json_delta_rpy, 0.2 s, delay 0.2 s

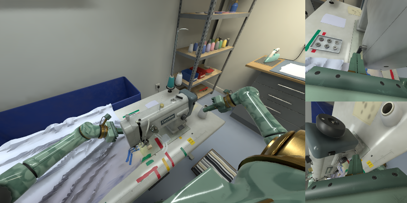R 370 -541 194, 50 39 -77, -37 -71 -60, 0. L 508 -64 120, 1 -82 -58, -100 -5 5, 0. Base. Head -28 42. Camera 123 -39 673, 66 -35 -67, -47 -88 0

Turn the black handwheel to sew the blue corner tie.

{"right": {"position": {"x": 33.7, "y": -18.5, "z": 15.5}, "rotation": {"roll": 1.0, "pitch": -7.9, "yaw": 2.4}}, "left": {"grip": 0.05}}
